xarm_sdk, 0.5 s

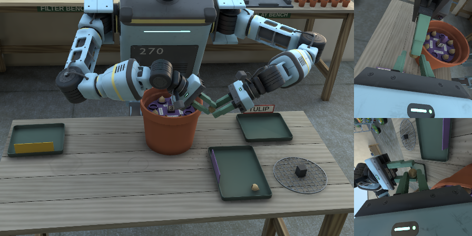R 478 112 988, 1 79 -61, 0 -61 -79, 22. L 480 132 978, 1 -83 -56, -100 0 -1, 35. Base. Camera 1642 -188 1780, -81 13 -58, 13 99 5
right.set_servo_cartesian([478.1, 112.1, 988.5, -127.6, -0.3, -0.4])
right.set_gripper_position(168)
left.set_servo_cartesian([480.3, 132.3, 977.8, -179.1, -56.1, -90.7])
left.set_gripper_position(270)
base.move(0.0, 0.0, 0.0)

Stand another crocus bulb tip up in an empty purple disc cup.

right.set_servo_cartesian([449.1, 89.2, 997.3, -134.0, -3.7, 2.8])
right.set_gripper_position(147)
left.set_servo_cartesian([512.7, 169.5, 984.0, -176.9, -49.3, -94.0])
base.move(-0.2, -0.1, 0.0)
